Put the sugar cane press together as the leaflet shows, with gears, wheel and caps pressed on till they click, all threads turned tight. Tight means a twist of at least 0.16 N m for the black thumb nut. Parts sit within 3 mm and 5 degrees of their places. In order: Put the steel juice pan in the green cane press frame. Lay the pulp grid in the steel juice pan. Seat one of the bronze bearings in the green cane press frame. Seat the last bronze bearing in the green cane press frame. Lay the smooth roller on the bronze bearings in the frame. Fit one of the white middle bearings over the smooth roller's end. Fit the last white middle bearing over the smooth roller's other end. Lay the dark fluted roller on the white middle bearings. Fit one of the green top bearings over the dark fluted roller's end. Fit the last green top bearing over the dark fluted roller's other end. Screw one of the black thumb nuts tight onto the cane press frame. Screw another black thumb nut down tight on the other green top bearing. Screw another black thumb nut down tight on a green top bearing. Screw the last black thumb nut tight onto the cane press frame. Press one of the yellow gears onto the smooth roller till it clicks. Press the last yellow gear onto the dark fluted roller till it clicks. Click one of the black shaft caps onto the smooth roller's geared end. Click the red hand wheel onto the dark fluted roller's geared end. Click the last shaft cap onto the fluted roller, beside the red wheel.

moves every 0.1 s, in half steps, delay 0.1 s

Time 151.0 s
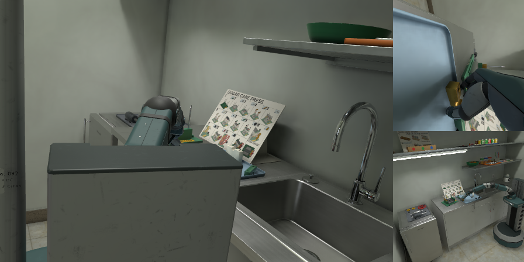C515 R496613592553576538441500581025t515519625i515576626m506543574e480548465

Ri500497500
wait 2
Rt500513500i500499500
hold
Rt500513500
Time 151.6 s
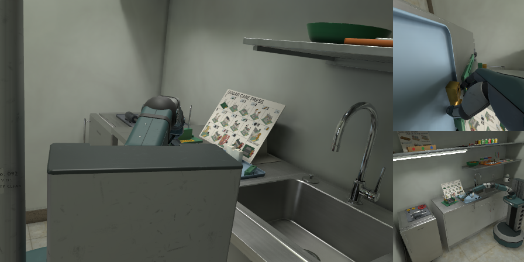C515 R496613592553576539441500581020t515525625i515576626m506543574e480548465

Rt500501499i500495499
Rt501508497i501485497m500500498
Rt502517493i503474493m500500497
Rt503524490i504470491m500500497
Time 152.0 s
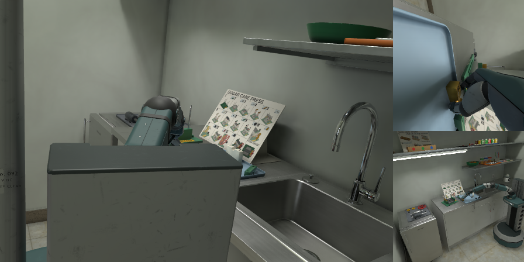C515 R496613592553576539441500581011t515532624i515572625m506543573e480548465

Rm500500497
Rt502521491i504475491m500500497
Rm500500497
R500492498m500500497
R500480498m500500497
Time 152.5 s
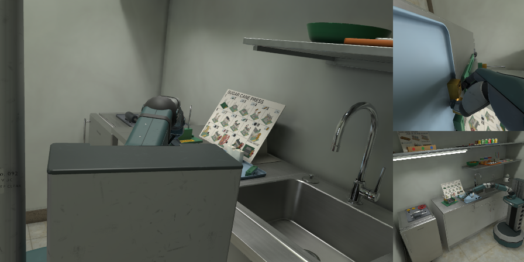C515 R496613592553576539441500581006t516535623i517569625m506544569e480549465

R504464489
R512448476502502500500m500500497
R524454451502504500500
R535478423500506500500t501515494i502470490m500501498
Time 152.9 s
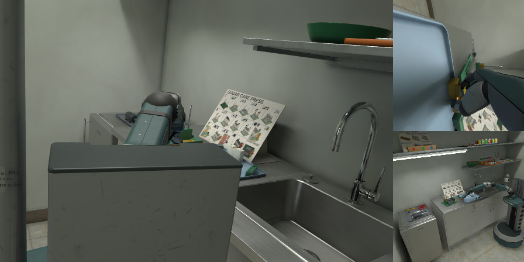C515 R496608590553575538441500581004t516539621i518573626m506544566e480544463

R543496401498508500500t501509496m500501498
R547504386498508500500t500501500
R544506381496508501500i504434495m500501499
R525504421498506500500t500501500i501476492
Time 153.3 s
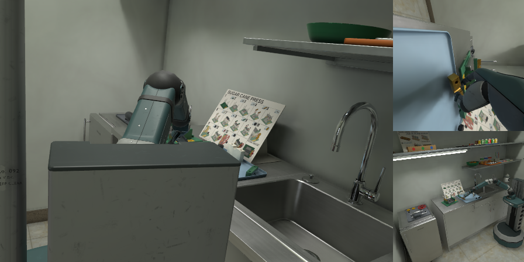C515 R505606574555575536446499584000t517554615i518566624m506545563e483528452

R507512470t501506498
R501504492498500500500t499484507i499503503m500498512
R498498498i499504503
Rt499487506i499502502
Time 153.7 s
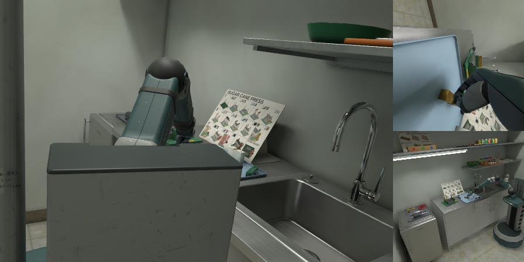C515 R508606564556575535448500585000t516548618i516558623m506544565e483522446

R500502500t499497502i500498501m500501503
Rt500505499i501493498m500501500
R500500500t500496500i500502500
R500496502499504506500t500483500i499516500
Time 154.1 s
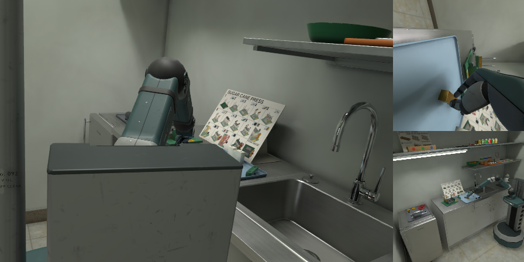C515 R508607564556575535448500585000t515537624i516557625m506543574e483522446

R503490504500512514500t500470501i499529501
R507486505500518520500t500464500i499536500
R509484505498522525500t500466499i500533499
R509482506499524527500i500522498
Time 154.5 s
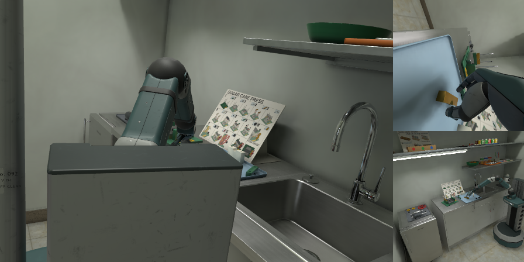C515 R508605564551580530454496589037t515511625i515583626m506544574e484522447

R509482506499524527500t500488498
R509484505499526529500
R509484505501526528500
R509484506501526526500
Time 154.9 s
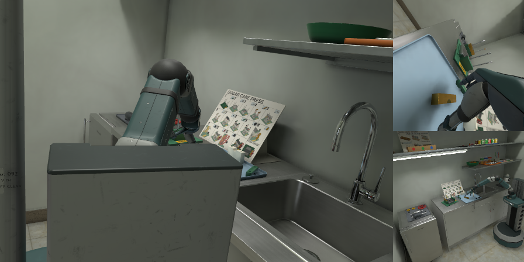C515 R509602565538590521473489596071t515489623i515605624m506544574e485523447

R509486506499526527500
R509488506499526527500
R509488505500526524500
R511490504500526524500
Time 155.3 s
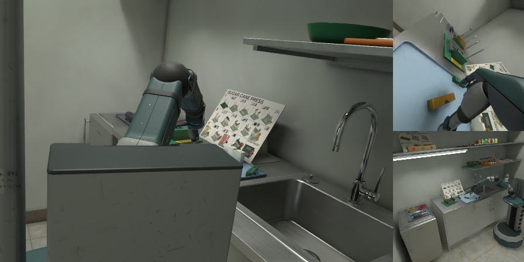C515 R511599566523596514495486599071t515488623i515605624m506544574e486524448

R511494504500526524500
R511496504500526524500
R509498505500528524500
R509498505500528524500
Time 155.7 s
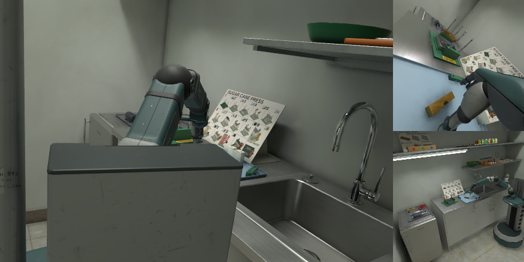C515 R512598567507599512517487598071t515488623i515605624m506544574e488526449

R511500504500528524500
R511500504500528524500
R511502502500526522500
R509500503500524520500
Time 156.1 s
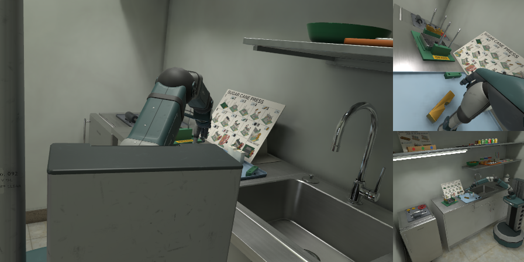C515 R514598568491599512539492592071t515488623i515605624m506544574e489528451

R507500503499522518500
R507500503500516514500
R504500501502512510500
R502500500501506506500
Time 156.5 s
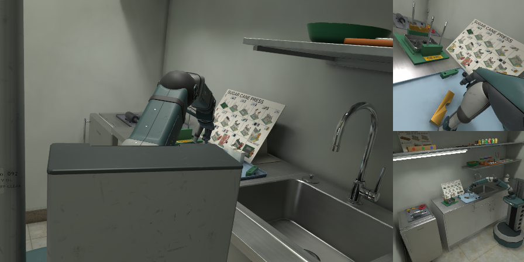C515 R515598569480597514553499585071t515488623i515605624m506544574e490529452

R502500500500502502500
hold
hold
hold
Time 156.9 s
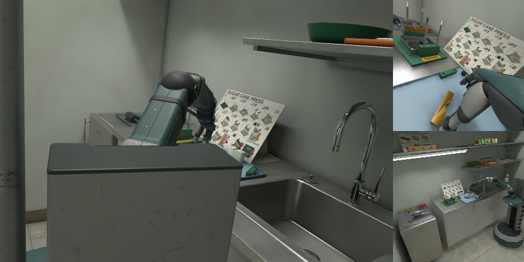C515 R515598569479597515556500583071t515488623i515605624m506544574e491529452

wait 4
Ri501501500m500500501
Ri502501500m499500508
Ri504501500m498509529
Ri505500500m498536546
Rm498559541
Rm500546523
